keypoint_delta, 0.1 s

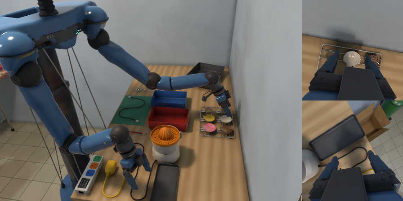R -96 819 662, 29 94 -18, -51 0 -86, 94. L 382 813 1100, 46 88 -9, -19 0 -98, 81. Base. Camera 1700, -4 55 84, 100 7 0

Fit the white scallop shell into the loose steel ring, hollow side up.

R500501500 L497510498 B500500500
